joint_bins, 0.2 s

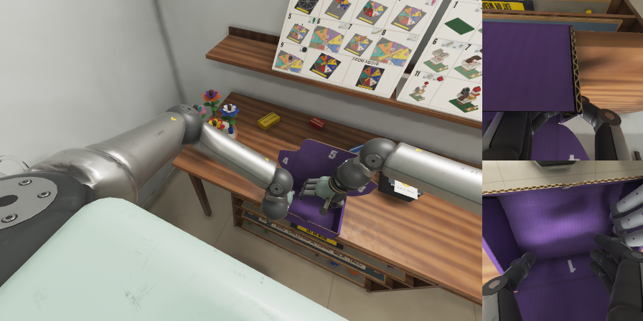R joints 79 28 -103 97 -64 -15 67, 514 -81 839, 10 13 -99, 1 99 13, 83, tips 0 -51 145, 23 54 147, 0 49 147, -23 49 147. L joints 66 19 -108 104 -62 -67 76, 503 50 802, 63 3 -77, 2 100 5, 4, tips 0 13 143, 23 -10 145, 0 -9 144, -23 -8 143. Torso joints 784. Base. Camera 121 32 1501, 52 26 -81, 44 -90 0

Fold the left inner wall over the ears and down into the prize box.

131 135 129 135 140 134 126 153 128 128 128 128 125 128 128 127 128 128 126 128 128 128 129 128 126 128 129 1 128 128 128 128 128 128 128 128 128 128 128 128 127 128 128 128
